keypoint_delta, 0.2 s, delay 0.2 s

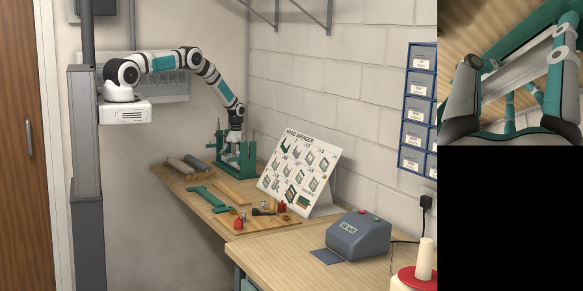R 90 700 2482, 0 100 0, 91 0 41, 57, tips 0 -38 146, 105 -35 136, 21 29 147, -21 29 147, -108 -36 134. Base. Camera 1598, 0 25 97, 100 -1 0

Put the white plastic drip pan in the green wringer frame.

R501503498513500509486500495t500516494i496502504m496487496r504487496l505503504 B500500500
